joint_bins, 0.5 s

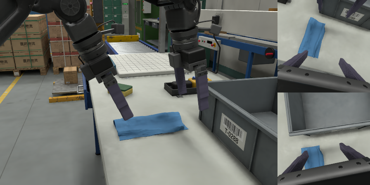R joints 2 36 -29 63 -8 65 33, 601 -487 121, 12 -17 -98, -83 -56 0, 110. L joints -52 58 -3 64 -10 50 -1, 492 -319 121, 23 -33 -91, -83 -56 0, 110. Torso joints 520. Camera -27 -534 359, 89 29 -35, 31 -95 0

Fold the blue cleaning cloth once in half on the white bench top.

126 145 131 124 130 119 138 162 144 144 130 115 128 122 114 162 128
